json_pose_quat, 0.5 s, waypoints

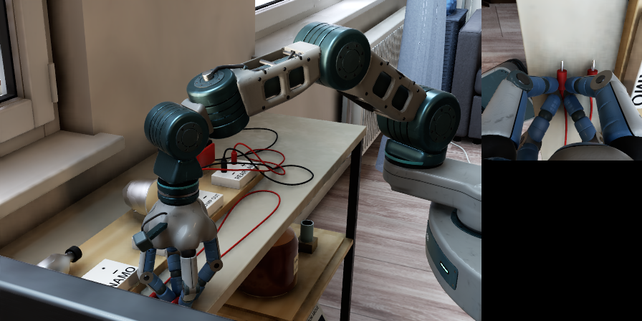R 606 186 17, 0 0 -100, 34 -94 0, 17, tips 0 -19 157, 19 0 157, 0 17 157, -16 0 156. Base. Camera 517 1042 576, 0 -93 -37, -100 0 0
{"arm": {"position": [0.606, 0.186, 0.017], "rotation": [0.002, -0.985, -0.171, -0.002], "gripper": 0.017, "thumb": [0.000, -0.019, 0.157], "index": [0.019, 0.000, 0.157], "middle": [0.000, 0.017, 0.157], "ring": [-0.016, 0.000, 0.156]}, "base": [0.000, 0.000, 0.000]}

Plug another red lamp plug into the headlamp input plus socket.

{"arm": {"position": [0.606, 0.186, 0.030], "rotation": [0.000, -0.985, -0.174, 0.002], "gripper": 0.000, "thumb": [0.000, -0.014, 0.155], "index": [0.011, 0.000, 0.154], "middle": [0.000, 0.012, 0.154], "ring": [-0.012, 0.000, 0.154]}, "base": [0.000, 0.000, 0.001]}
